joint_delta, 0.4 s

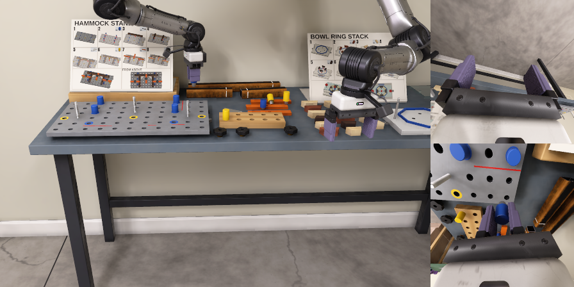R joints -42 54 -88 119 -43 -71 10, -224 -238 144, 0 0 -100, -99 -10 0, 24. L joints 35 17 -61 94 38 -97 59, 446 49 179, 0 0 -100, 0 -100 0, 94. Torso joints 613. Base. Camera 1278 -462 593, -88 18 -44, 20 98 0

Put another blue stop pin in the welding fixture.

R514644524513496611581476 B500500500
